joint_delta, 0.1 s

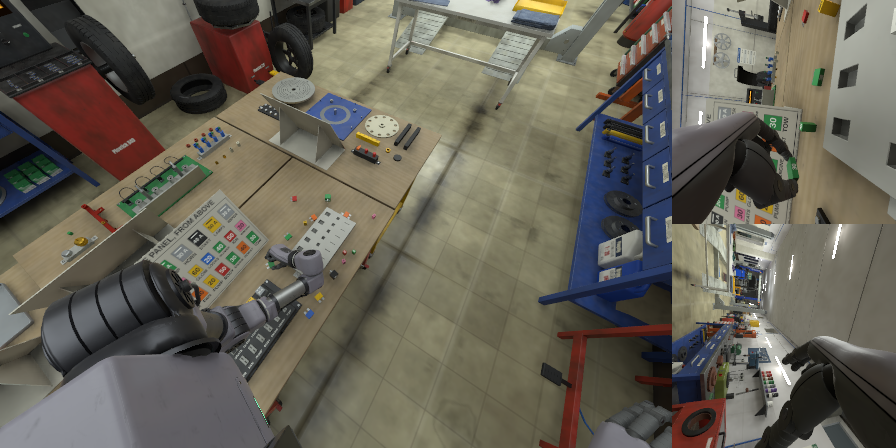R joints -11 52 135 154 46 -163, 509 -376 1269, 72 -62 -30, 67 53 52, 96, tips 15 -12 123, 26 105 124, 5 106 125, -16 106 122, -40 102 103. L joints -10 5 74 -45 -101 75, 192 446 900, -68 20 -71, -13 -98 -15, 13, tips 14 -27 125, 22 -66 126, 5 -44 67, -12 -42 59, -27 -39 53. Torso joints 667. Base. Camera 201 51 1763, 31 38 -87, 78 -63 0

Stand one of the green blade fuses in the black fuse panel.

Rt500500500r500500500 L492501518507507478487t502488497i499513496m500499499r500500499l500499499 B500500500
